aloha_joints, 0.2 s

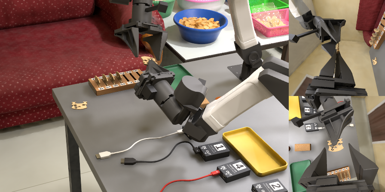R joints -7 19 78 71 55 76, 460 -218 194, 24 54 -80, 94 8 34, 68. L joints 40 56 83 -72 57 89, 456 -197 176, 24 -92 32, 32 -24 -92, 3. Camera 890 871 797, -31 -79 -53, -94 35 2
[0.692, 0.983, 1.453, -1.258, 0.987, 1.546, 0.04, -0.128, 0.336, 1.365, 1.234, 0.965, 1.322, 0.91]

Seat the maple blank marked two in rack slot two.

[0.686, 0.983, 1.431, -1.327, 0.958, 1.579, 0.00, -0.159, 0.332, 1.386, 1.250, 0.850, 1.282, 0.91]
